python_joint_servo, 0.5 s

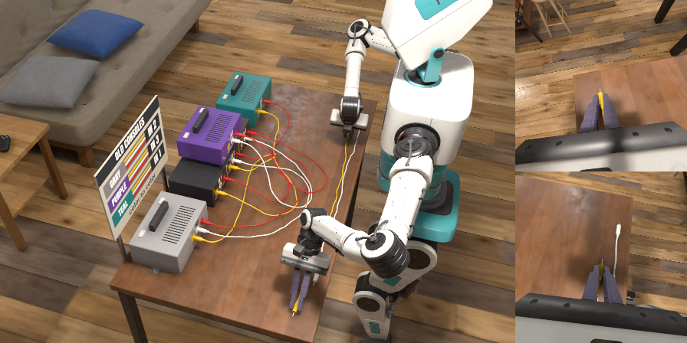R joints 80 40 -119 131 -117 99 6, 275 -276 21, 2 -49 -87, -100 -3 0, 11. L joints 71 88 -108 128 -137 84 -39, 272 501 24, 2 50 -87, 100 -3 0, 11. Torso joints 389. Base. Camera 115 1309 1343, 23 -68 -70, -95 -31 -1
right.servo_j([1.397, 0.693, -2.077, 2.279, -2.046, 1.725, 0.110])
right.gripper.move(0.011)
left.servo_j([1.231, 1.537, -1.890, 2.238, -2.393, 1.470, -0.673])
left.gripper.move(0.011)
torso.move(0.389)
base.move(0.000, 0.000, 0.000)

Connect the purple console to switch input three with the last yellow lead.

right.servo_j([1.531, 0.658, -2.025, 2.298, -2.055, 1.713, -0.165])
right.gripper.move(0.000)
left.servo_j([1.338, 1.457, -1.742, 2.371, -2.304, 1.593, -0.861])
left.gripper.move(0.000)
